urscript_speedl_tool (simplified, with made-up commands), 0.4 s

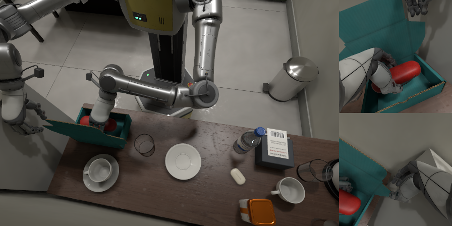R -468 586 239, 3 100 0, -18 1 -98, 26, tips 15 30 134, 25 72 135, 6 72 135, -11 72 131. L -322 719 286, -32 95 -7, 18 14 97, 56, tips 12 -13 134, 25 -86 136, 6 -85 135, -11 -84 131. Base. Camera 801, -3 91 42, 100 3 0

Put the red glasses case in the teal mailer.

right: speedl(in_tool([0.000, 0.000, 0.000, 0.00, 0.00, 0.00]), a=5)
right: rq_move(191)
right: set_thumb([0.000, 0.000, 0.000])
right: set_index([0.000, 0.000, 0.000])
right: set_middle([0.000, 0.000, 0.000])
right: set_ring([0.000, 0.000, 0.000])
left: speedl(in_tool([-0.031, 0.012, 0.099, 0.00, 0.00, 0.00]), a=5)
left: rq_move(154)
left: set_thumb([-0.002, 0.000, 0.002])
left: set_index([0.000, 0.000, 0.000])
left: set_middle([0.000, 0.000, 0.000])
left: set_ring([0.000, 0.000, 0.000])
set_base([0.000, 0.000, 0.000])
